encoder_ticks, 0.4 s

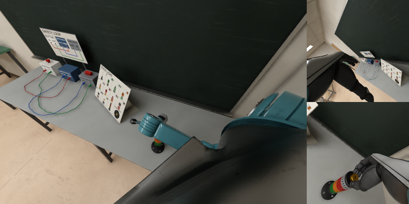R joints -3 17 -25 120 -25 -112 89, 314 -274 246, 0 0 -100, 31 -95 0, 21, tips 14 25 125, 24 62 125, 7 61 125. L joints 159 -24 -81 11 93 -107 38, 343 -66 979, 21 -1 -98, -98 0 -21, 96, tips 15 12 123, 21 -106 124, 4 -106 125. Torso joints 572. Base. Camera 76 -47 827, 52 -41 -75, -61 -79 0
2009,2236,1766,3409,1758,771,3057,21,14,25,125,24,62,125,7,61,125,3858,1770,1128,2177,3109,830,2480,96,15,12,123,21,-106,124,4,-106,125,572,0,0,2048

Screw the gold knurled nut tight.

1928,2461,1739,3513,1940,1063,2845,33,14,21,124,24,70,125,7,69,125,3858,1771,1127,2177,3109,830,2480,96,15,12,123,21,-106,124,4,-106,125,572,0,0,2048
